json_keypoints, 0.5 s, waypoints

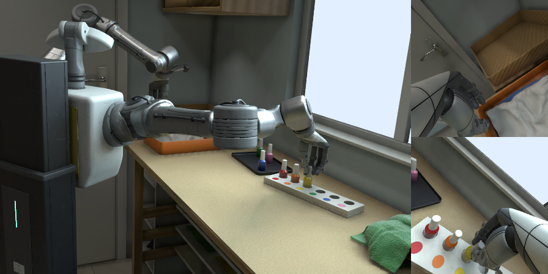R 416 -653 80, 0 0 -100, 92 -39 0, 8, tips 16 38 134, 26 62 136, 6 62 135, -11 57 131. L 571 37 167, -5 -9 -99, -54 -84 11, 28, tips 15 -28 134, 25 -72 135, 6 -73 136, -11 -73 131. Base. Camera -917 -1008 517, 85 47 -25, 50 -87 5
{"right": {"points": [416.3, -653.2, 200.0, 402.9, -647.9, 80.1, 429.0, -659.0, 80.0], "thumb": [16.5, 37.9, 134.1], "index": [25.6, 62.5, 135.8], "middle": [6.1, 62.3, 135.4], "ring": [-11.4, 56.7, 131.4]}, "left": {"points": [577.8, 47.5, 286.0, 558.3, 16.5, 169.3, 584.2, 56.6, 164.2], "thumb": [14.9, -28.4, 134.2], "index": [24.9, -72.4, 135.4], "middle": [6.3, -72.8, 135.5], "ring": [-11.3, -73.0, 131.4]}, "base": [0.0, 0.0, 0.000]}

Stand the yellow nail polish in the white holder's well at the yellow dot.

{"right": {"points": [415.9, -653.8, 191.9, 406.7, -649.6, 71.9, 425.2, -657.2, 71.9], "thumb": [14.5, 47.3, 131.2], "index": [24.1, 55.5, 132.7], "middle": [7.0, 60.3, 134.1], "ring": [-11.5, 56.9, 131.4]}, "left": {"points": [577.8, 48.4, 286.4, 557.8, 17.5, 169.7, 583.9, 57.4, 164.5], "thumb": [14.7, -28.2, 134.3], "index": [24.9, -72.6, 135.4], "middle": [6.3, -72.7, 135.6], "ring": [-11.3, -73.1, 131.3]}}
